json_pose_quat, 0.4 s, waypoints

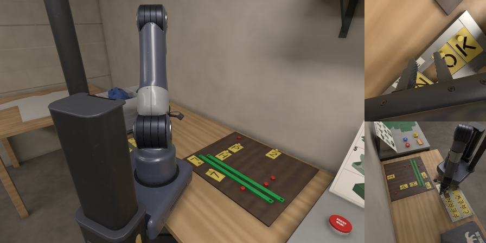R 321 112 82, 2 -7 -100, -81 -59 2, 32. Base. Camera -420 -342 625, 80 40 -45, 44 -90 -1
{"arm": {"position": [0.321, 0.112, 0.082], "rotation": [0.025, 0.892, -0.451, 0.023], "gripper": 0.032}, "base": [0.000, 0.000, 0.000]}

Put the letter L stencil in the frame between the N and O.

{"arm": {"position": [0.318, 0.038, 0.082], "rotation": [0.025, 0.773, -0.634, 0.009]}}
